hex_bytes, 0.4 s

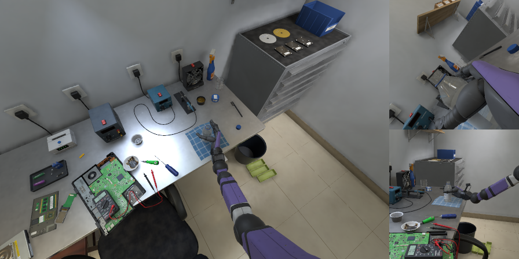R 60 754 456, -73 -3 68, 68 -5 73, 93, tips 15 -10 122, 21 104 119, 4 105 123, -12 105 120, -29 102 98. Base. Camera 844, 0 86 51, 100 0 0

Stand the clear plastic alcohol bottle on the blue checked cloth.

8027F17F9800800800000800800800800800800800800800800800800800800800800800800
